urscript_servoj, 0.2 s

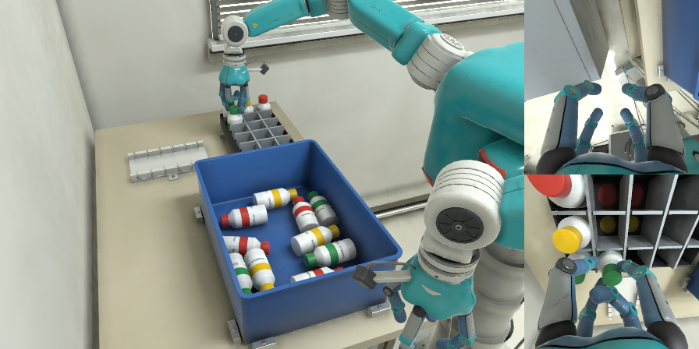R joints 109 109 -131 78 -62 68 125, 343 -686 115, 9 6 -99, 84 54 11, 1, tips 0 -31 123, 19 0 127, 0 -17 79, -18 0 126. L joints 116 45 -101 89 -61 77 -15, 482 123 200, -1 1 -100, 27 -96 -1, 43, tips 0 28 123, 28 0 123, 0 -28 123, -28 0 123. Torso joints 389. Base. Camera 818 296 693, -40 -69 -60, -86 50 -1
servoj([1.9038, 1.8954, -2.2858, 1.3544, -1.0786, 1.1827, 2.1801]) # right
rq_move(253) # right
set_thumb([0.000, -0.031, 0.123]) # right
set_index([0.019, 0.000, 0.127]) # right
set_middle([0.000, -0.017, 0.079]) # right
set_ring([-0.018, 0.000, 0.126]) # right
servoj([2.0163, 0.7822, -1.7544, 1.5591, -1.0613, 1.3382, -0.2551]) # left
rq_move(169) # left
set_thumb([0.000, 0.028, 0.123]) # left
set_index([0.028, 0.000, 0.123]) # left
set_middle([0.000, -0.028, 0.123]) # left
set_ring([-0.028, 0.000, 0.123]) # left
set_torso([0.389])
set_base([0.000, 0.000, 0.0000])

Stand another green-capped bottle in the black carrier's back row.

servoj([1.8745, 1.8831, -2.2980, 1.3541, -1.0558, 1.1429, 2.1673]) # right
rq_move(254) # right
set_thumb([0.000, -0.032, 0.123]) # right
set_index([0.011, 0.000, 0.124]) # right
set_ring([-0.010, 0.000, 0.124]) # right
servoj([2.0162, 0.7813, -1.7544, 1.5579, -1.0610, 1.3387, -0.2555]) # left
set_base([0.000, 0.000, -0.0002])
